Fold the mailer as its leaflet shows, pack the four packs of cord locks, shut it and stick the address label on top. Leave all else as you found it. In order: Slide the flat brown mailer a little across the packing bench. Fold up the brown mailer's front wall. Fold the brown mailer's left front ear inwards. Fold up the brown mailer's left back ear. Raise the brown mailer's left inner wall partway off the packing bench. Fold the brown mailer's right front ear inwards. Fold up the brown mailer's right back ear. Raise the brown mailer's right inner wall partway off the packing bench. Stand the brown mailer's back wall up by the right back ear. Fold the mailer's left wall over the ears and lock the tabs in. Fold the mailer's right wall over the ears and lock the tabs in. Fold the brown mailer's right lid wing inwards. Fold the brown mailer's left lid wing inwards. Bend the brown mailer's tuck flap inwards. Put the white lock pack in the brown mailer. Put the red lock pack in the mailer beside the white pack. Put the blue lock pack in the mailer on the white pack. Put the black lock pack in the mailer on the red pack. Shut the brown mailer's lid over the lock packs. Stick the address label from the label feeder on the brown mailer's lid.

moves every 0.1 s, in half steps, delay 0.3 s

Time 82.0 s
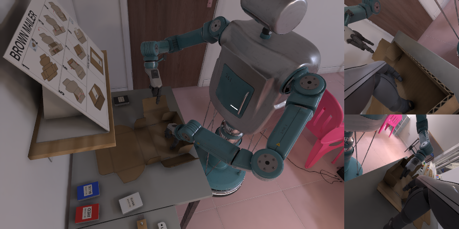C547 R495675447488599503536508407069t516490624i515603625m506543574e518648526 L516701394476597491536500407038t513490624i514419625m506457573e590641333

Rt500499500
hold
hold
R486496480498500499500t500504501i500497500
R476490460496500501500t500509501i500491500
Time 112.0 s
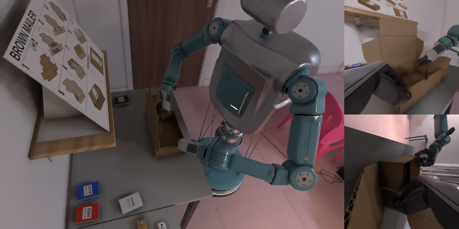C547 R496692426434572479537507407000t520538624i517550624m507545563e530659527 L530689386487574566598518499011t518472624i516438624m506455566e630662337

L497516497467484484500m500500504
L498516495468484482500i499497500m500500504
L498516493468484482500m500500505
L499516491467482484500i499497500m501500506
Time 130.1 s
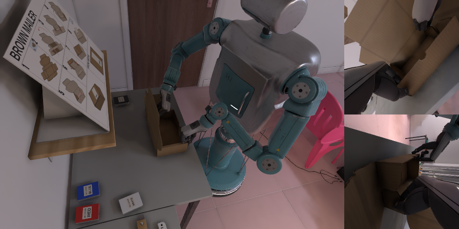C547 R496692426433572479537507407000t520538625i517550624m507545563e530659527 L535693387493598483596511524000t515461624i517447624m507455562e615674358

L497470503506500502500t500499500i500501500
Rt501496499i500504499 L496450505508502503500t501504500i500496500
Rt499498499i499504500m500500502 L494440506508504501500t500503500i499497500m500500502
R500504500t497494499i498510500 L488454509504516499500t500509500i499490501m500499504
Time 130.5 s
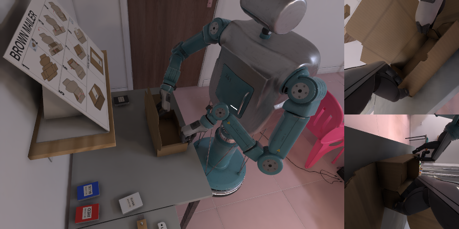C547 R496692426434572479537507407000t520536625i517552625m507545563e530659527 L535691387492599487596511525000t515463625i517446624m507455562e616674358

R500502500501500496500t496498500i499507501m500499507 L485474512500530500500t500503500i499495501m500500505
R502486505502502484500t497494500i499510501m500499504 L483490511496540499500t500507500i499491501m500502507
R503470510503506469500t498497500i499505501m500498505 L483496511496546499500t500502500i499496500m500501504
R502460513503508463500t499493500i500508500m500499504 L481498512496548499500t500507500i499492500e489474460
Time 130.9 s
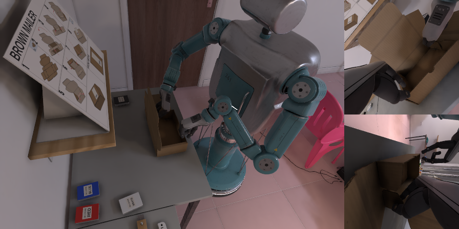C547 R496692426434572479537507407005t518532624i516558624m507545565e531659527 L533681389490599492598511517007t515469625i516439625m507454565e611673358

R502460513503508461500t499498500i500503500 L481498512496546499500t500502500i499498500m499500502
R502460513503508463500t499494500i500507500m500500502 L483498511496546499500t500505500i499496500
R500464517501508462500t500498500i500502500m500501502 L483498511496546499500t500502500i500499500m500500502
R499464527496504464500t500493500i500507500 L481498512496546499500t500504500i500497500m500500502
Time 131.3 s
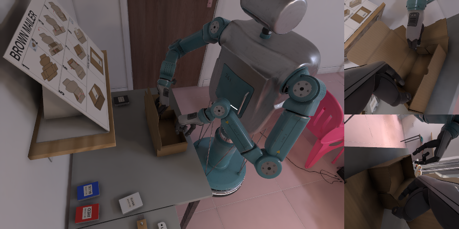C547 R497686428450585483534501406014t516526624i515567625m507543571e526655527 L529680391489599492598510484016t515474625i515431625m507456570e608669351

R498466542489500466500t500497500i500502500 L481498512496548499500t500502500i500499500
R497468554482498468500t500495500i500505500 L483498513496548499500t500503500i500498500
R497470563477496470500i500502500 L483498513496546499500i500498500m500500501
R495472566474496472500t500496500i500503500 L483498513494546500500
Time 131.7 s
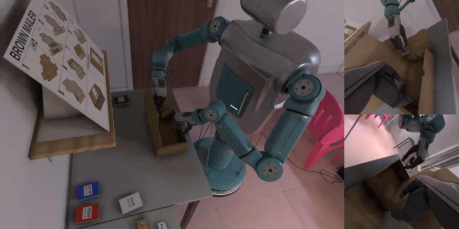C547 R498679433474595483529492405022t515521624i515573625m507543574e521649529 L525679394487599493587508451020t515477625i515429625m506456573e604663345

R493476568473496473500i500502500e538474554 L481496512494546500500t501502500i500498500
R489492572472496477500 L481498512496546499500i500499500
R485514577475496480500 L481498512496546499500i500499500
R480540584475498487500 L483502511496544499500t500501500
